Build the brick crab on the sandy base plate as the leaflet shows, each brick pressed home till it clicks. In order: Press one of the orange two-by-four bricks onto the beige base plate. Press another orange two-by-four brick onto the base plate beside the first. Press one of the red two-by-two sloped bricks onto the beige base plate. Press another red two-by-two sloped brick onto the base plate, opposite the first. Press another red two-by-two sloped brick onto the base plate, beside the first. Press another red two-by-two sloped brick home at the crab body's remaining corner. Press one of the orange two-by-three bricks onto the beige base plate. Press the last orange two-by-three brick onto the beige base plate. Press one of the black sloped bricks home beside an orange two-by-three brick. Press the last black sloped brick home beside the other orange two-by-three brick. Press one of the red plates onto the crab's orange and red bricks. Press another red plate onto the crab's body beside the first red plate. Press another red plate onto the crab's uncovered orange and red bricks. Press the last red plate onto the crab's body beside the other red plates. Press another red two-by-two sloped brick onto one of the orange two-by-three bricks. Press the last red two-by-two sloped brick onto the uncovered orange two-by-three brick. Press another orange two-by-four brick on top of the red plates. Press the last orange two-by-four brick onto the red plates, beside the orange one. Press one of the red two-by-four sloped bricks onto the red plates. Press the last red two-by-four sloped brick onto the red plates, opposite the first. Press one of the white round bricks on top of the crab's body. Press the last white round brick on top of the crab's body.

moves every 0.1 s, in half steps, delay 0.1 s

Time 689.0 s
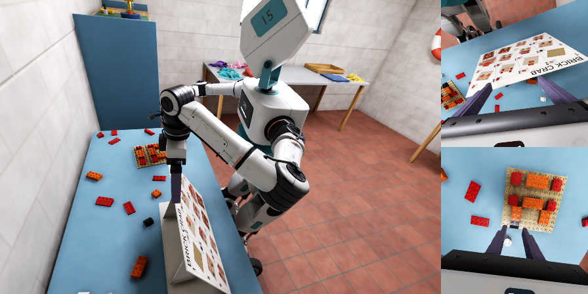C535 R448676487500600500456500590043e482615554 L480619367500600500514500401128e542578333

B503500509
B509500525
B516501541
R499502496 L499502496 B521501554
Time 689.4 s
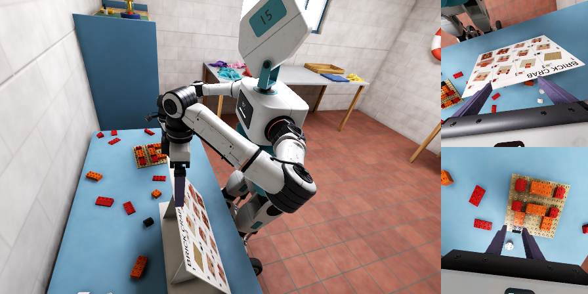C535 R443676478500600500450500587043e473615547 L483619360500600500522500402128e547578330

B524501562
L502500499 B525501564
B523501561
B520501554
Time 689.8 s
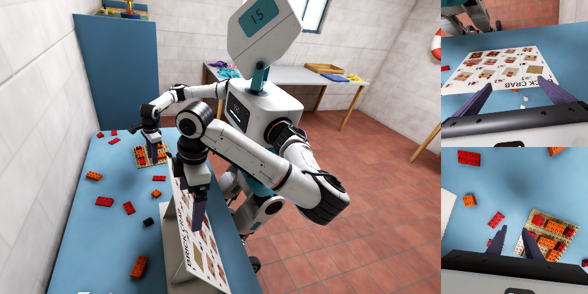C535 R433676450500600500434500575043e448615523 L495619342500600500540500408128e564578326

B516501542
B510501526
L499500503
R499498504 L499498502
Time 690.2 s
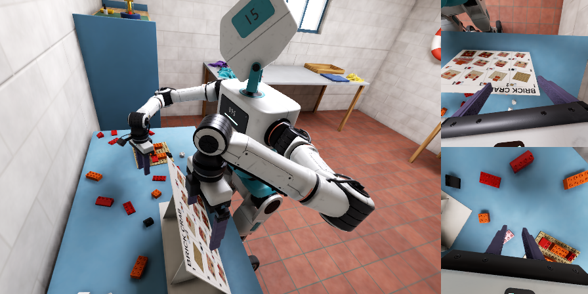C535 R430676436500600500428500569043e439615511 L502619334500600500548500412128e572578324

L499498502
hold
hold
hold
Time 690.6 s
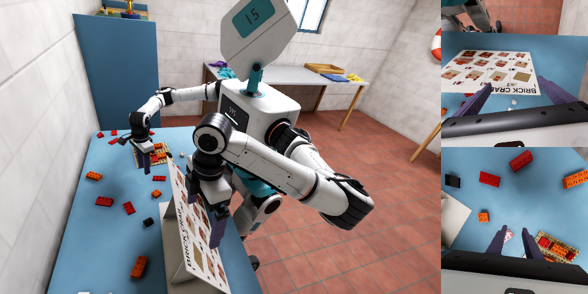C535 R430676437500600500428500569043e439615512 L501619335500600500548500412128e571578325

hold
R498500486498494501510
R498500465497484503500
R498502438493462506500
R502502416490442507500
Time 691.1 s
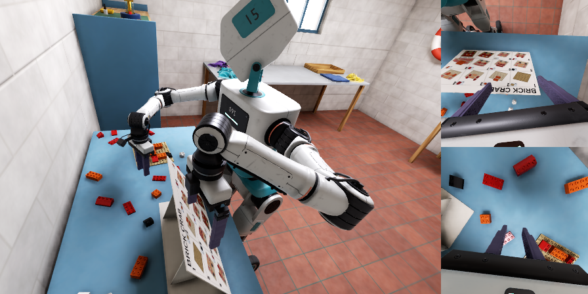C535 R430676432498600498421500562050e439615506 L501619335500600500548500412128e571578325

R509500405485428506500
R518500407481420506500
R526500411478418504500
R533500415479418500500
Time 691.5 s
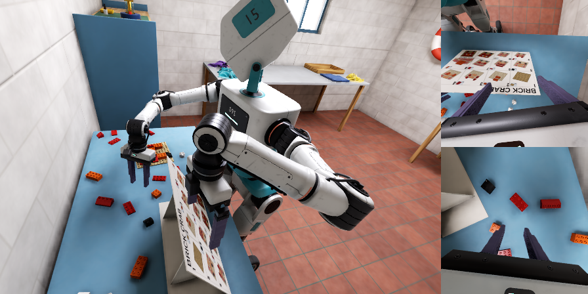C535 R432676412499599485400500510053e440615495 L501619335500600500548500412128e571578325

R543502414480418496500
R550502414479418494500
R552504416484428494500
R549510421488442493500
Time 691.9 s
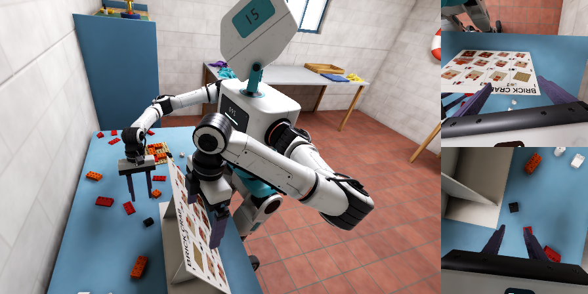C535 R442677392516596475414501449053e444616481 L501619335500600500548500412128e571578325

R536524439493466496500
R522534462
R511530482
R503518495
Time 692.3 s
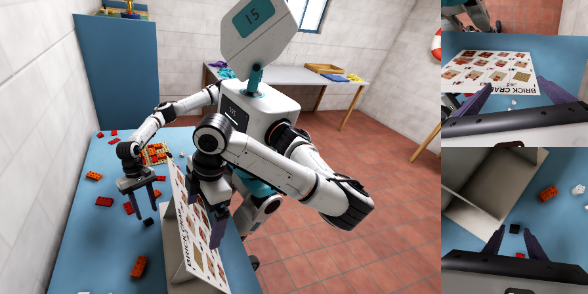C535 R450682381524594475426501432053e450618471 L501619335500600500548500412128e571578325

R498508499
R498504501
hold
hold
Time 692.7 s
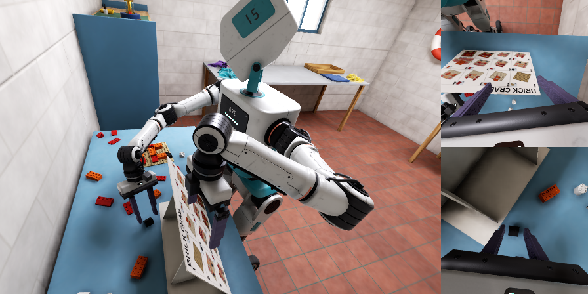C535 R450684380523594475426500433053e450619471 L501619335500600500548500412128e571578325

hold
R499512502500498500494
R497524505
R499530502
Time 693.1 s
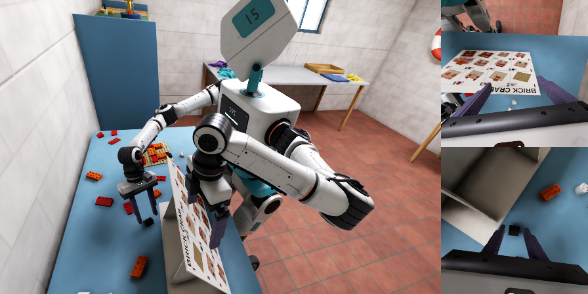C535 R449687381523594475427500432053e450620471 L501619335500600500548500412128e571578325

R501530502
R500520500
R500508500500500500460
R500500500500500500460
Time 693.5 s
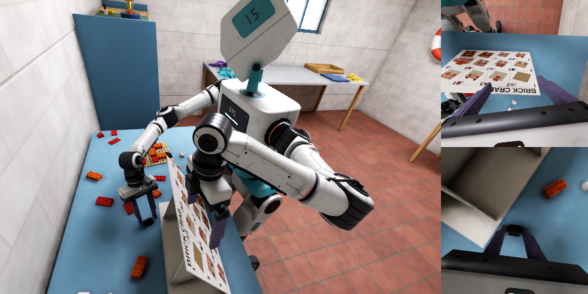C535 R449691381523594475427500432031e451622471 L501619335500600500548500412128e571578325

R500500500500500500490
R500500500500500500490
R500496500500500500490
R500476500
R497456505
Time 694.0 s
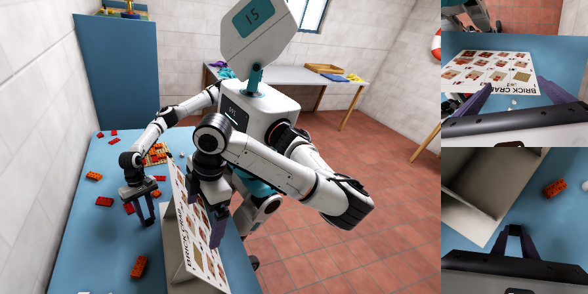C535 R449690381523594475427500432031e450621471 L501619335500600500548500412128e571578325

R490442528500504500500
R479440554500508500500
R466462583499514498500
R460484604499522498500
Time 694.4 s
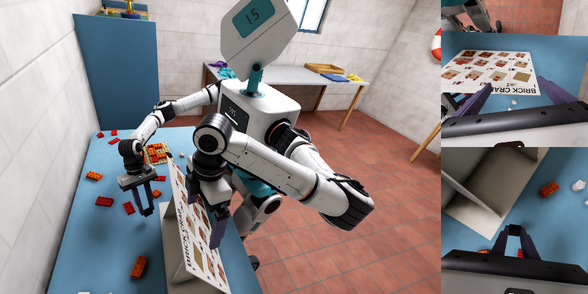C535 R446678389521594473424499436031e443617485 L501619335500600500548500412128e571578325

R457498613501526498500
R453500616501530498500
R453502616502530499500
R455502616502530499500
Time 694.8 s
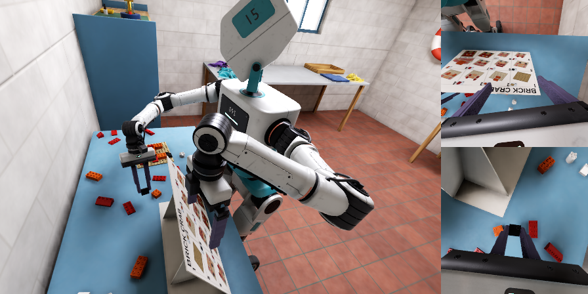C535 R436677415515594469411499453031e440618512 L501619335500600500548500412128e571578325

R456504611501526498500
R458508604501522498500
R466520588502514499500
R476534566500508500500
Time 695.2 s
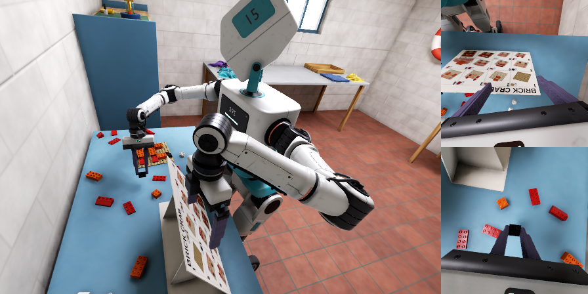C535 R426679439510594467404500471031e445616534 L501619335500600500548500412128e571578325

R488548535500504500500
R495552512
R498534501
R499510498
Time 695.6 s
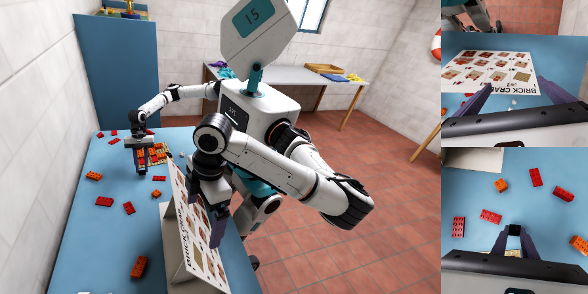C535 R424689445510594467404501473031e447619537 L501619335500600500548500412128e571578325

hold
hold
R500508500
R500514500
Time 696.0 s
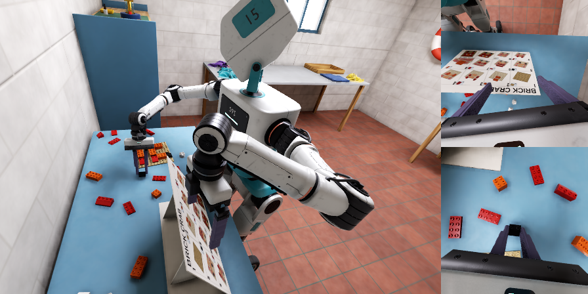C535 R424689445509594467404500473031e447619536 L501619335500600500548500412128e571578325

R500510500
R500504500500500500518
hold
hold
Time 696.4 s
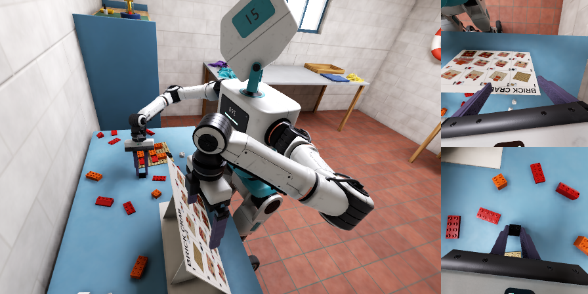C535 R424691445509594467404500473031e447620536 L501619335500600500548500412128e571578325

hold
hold
hold
R500498500
R500486500
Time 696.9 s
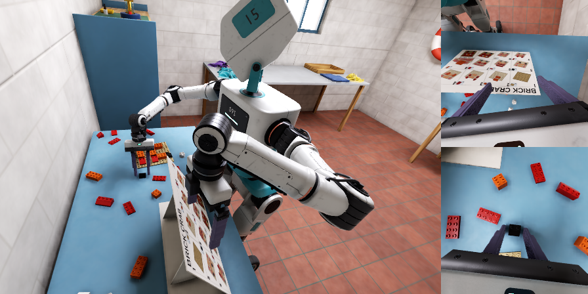C535 R424691445509594467404500473049e447620536 L501619335500600500548500412128e571578325

R500474500504500501500
R501472502523500508500
R501476502541500513500
R498484501545500512500
